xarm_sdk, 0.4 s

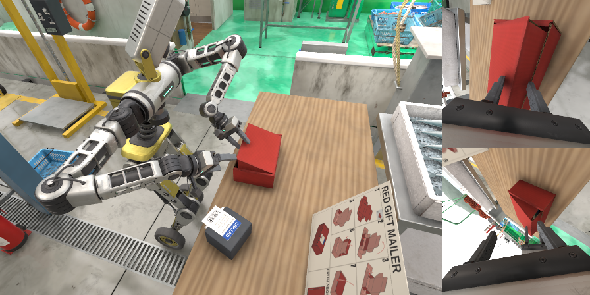R 406 -210 202, 57 67 -48, -64 0 -77, 84. L 422 -12 116, 66 1 -75, -75 0 -66, 47. Base. Camera 590 -731 811, -25 67 -70, 96 29 -6
right.set_servo_cartesian([405.9, -210.4, 201.8, -121.9, 25.7, -55.5])
right.set_gripper_position(647)
left.set_servo_cartesian([422.1, -11.8, 116.1, -138.8, 0.5, -89.7])
left.set_gripper_position(360)
base.move(0.0, 0.0, 0.0)

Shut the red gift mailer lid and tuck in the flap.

right.set_servo_cartesian([406.0, -210.4, 201.7, -121.9, 25.7, -55.5])
left.set_servo_cartesian([416.5, -11.9, 110.1, -164.1, -0.1, -90.2])
left.set_gripper_position(357)
base.move(-0.2, 0.0, 0.0)
